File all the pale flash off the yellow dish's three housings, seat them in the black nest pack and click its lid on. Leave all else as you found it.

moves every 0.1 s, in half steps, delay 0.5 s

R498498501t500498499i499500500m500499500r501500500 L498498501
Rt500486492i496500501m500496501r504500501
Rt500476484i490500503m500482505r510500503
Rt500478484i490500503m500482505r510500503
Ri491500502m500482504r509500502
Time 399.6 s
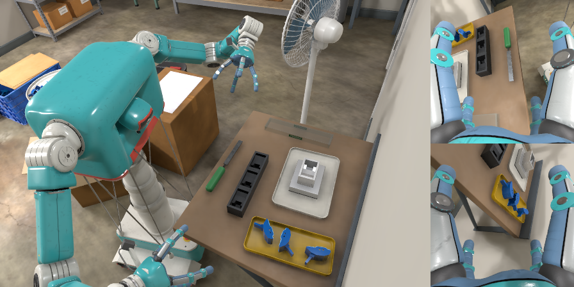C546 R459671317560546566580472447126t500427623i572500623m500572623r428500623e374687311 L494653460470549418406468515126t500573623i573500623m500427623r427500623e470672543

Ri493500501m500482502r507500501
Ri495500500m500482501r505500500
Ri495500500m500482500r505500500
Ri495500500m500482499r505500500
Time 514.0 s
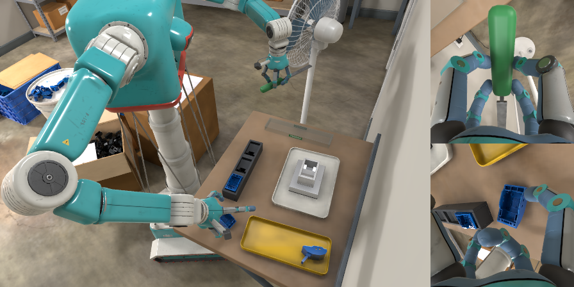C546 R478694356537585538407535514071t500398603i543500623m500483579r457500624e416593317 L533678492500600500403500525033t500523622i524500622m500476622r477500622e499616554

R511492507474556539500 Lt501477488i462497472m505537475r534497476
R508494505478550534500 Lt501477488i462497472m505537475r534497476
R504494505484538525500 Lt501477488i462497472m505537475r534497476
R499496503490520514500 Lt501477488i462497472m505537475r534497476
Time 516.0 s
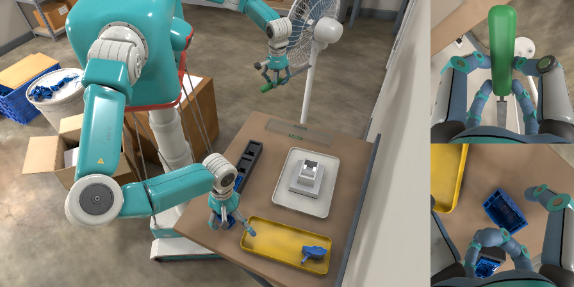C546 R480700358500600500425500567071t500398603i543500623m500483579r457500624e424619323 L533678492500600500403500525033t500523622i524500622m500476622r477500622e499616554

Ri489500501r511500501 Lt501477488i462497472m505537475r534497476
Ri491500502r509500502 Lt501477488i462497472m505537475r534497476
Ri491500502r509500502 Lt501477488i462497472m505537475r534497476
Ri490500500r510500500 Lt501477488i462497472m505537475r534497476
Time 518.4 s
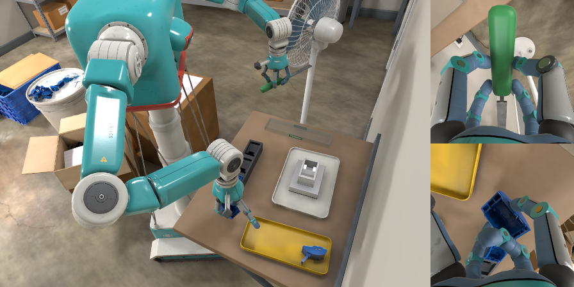C546 R488688363498600495436503577071t500398603i523500625m500483579r478500625e435622324 L533678492500600500403500525033t500523622i524500622m500476622r477500622e499616554

R603472567476552494500e637454578 Lt501477488i462497472m505537475r534497476
R605474566476552494500e627446590 Lt501477488i462497472m505537475r534497476
R604476564476550492500e609458607 Lt501477488i462497472m505537475r534497476
R599480560475546490500 Lt501477488i462497472m505537475r534497476
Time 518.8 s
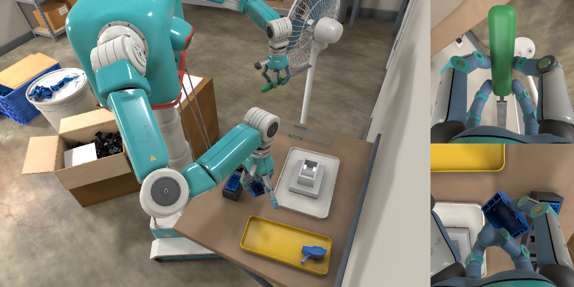C546 R507681374492598483464513592071t500398603i523500625m500483579r478500625e457628334 L533678492500600500403500525033t500523622i524500622m500476622r477500622e499616554

R586486556477542489500 Lt501477488i462497472m505537475r534497476
R569488543482534492500 Lt501477488i462497472m505537475r534497476
R546490528487522494500 Lt501477488i462497472m505537475r534497476
R524494514492512495500 Lt501477488i462497472m505537475r534497476
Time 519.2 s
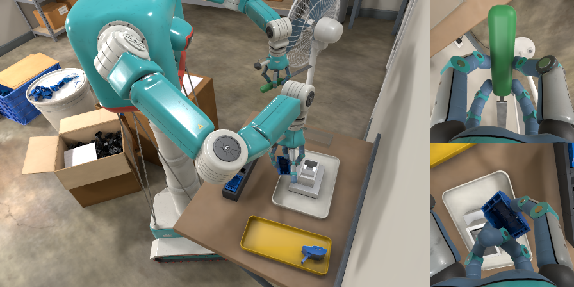C546 R529676388486594470500530595071t500398603i523500625m500483579r478500625e487619351 L533678492500600500403500525033t500523622i524500622m500476622r477500622e499616554

R508496505 Lt501477488i462497472m505537475r534497476
R500498500 Lt501477488i462497472m505537475r534497476
Lt501477488i462497472m505537475r534497476
Lt501477488i462497472m505537475r534497476
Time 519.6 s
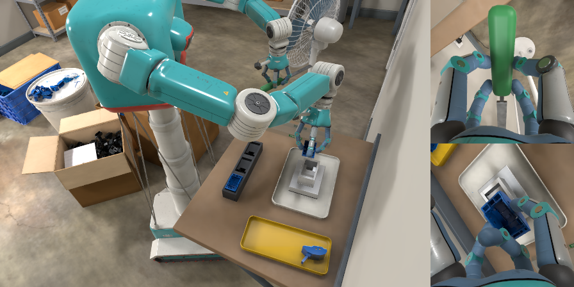C546 R548673400481589459530545584071t500398603i523500625m500483579r478500625e502615376 L533678492500600500403500525033t500523622i524500622m500476622r477500622e499616554

R494500489507500502500 Lt501477488i462497472m505537475r534497476
R488506473515500505500 Lt501477488i462497472m505537475r534497476
R479514454522502509500 Lt501477488i462497472m505537475r534497476
R474518441531502510500 Lt501477488i462497472m505537475r534497476
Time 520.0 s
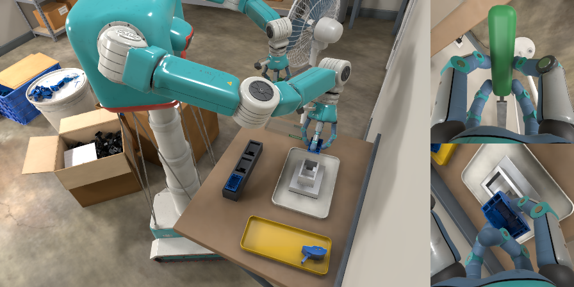C546 R552673401481588457536547581071t500398603i523500625m500483579r478500625e504613382 L533678492500600500403500525033t500523622i524500622m500476622r477500622e499616554

R477524449529500509500 Lt501477488i462497472m505537474r534497476
R484530468520500508500 Lt501477488i462497472m505537474r534497476
R491530488 Lt501477488i462497472m505537475r534497476
R498526501503500501500 Lt501477488i462497472m505537475r534497476
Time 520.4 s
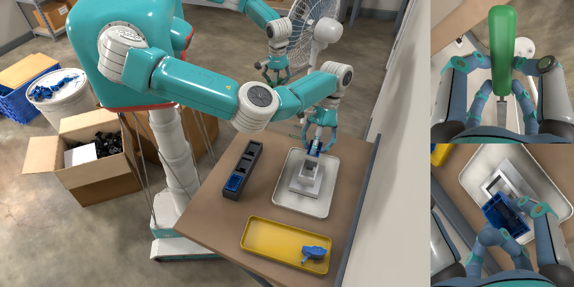C546 R549675396478591466535540585071t500398603i523500625m500483579r478500625e502615375 L533678492500600500403500525033t500523622i524500622m500476622r477500622e499616554

R501520504 Lt501477488i462497472m505537474r534497476
R503514503 Lt501477488i462497472m505537474r534497476
R505506502 Lt501477488i462497472m505537474r534497476
R506500500 Lt501477488i462497472m505537474r534497476
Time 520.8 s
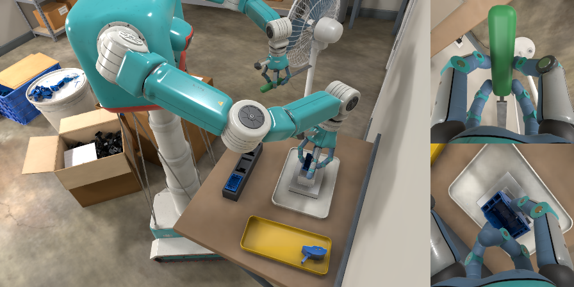C546 R546681389472594480533529590071t500398603i523500625m500483579r478500625e497618367 L533678492500600500403500525033t500523622i524500622m500476622r477500622e499616554

R504500501493500494500 Lt501477488i462497472m505537474r534497476
R499502504484500487500 Lt501477488i462497472m505537474r534497476
R496504506479498482500 Lt501477488i462497472m505537474r534497476
R496504508477498485500 Lt501477488i462497472m505537474r534497476
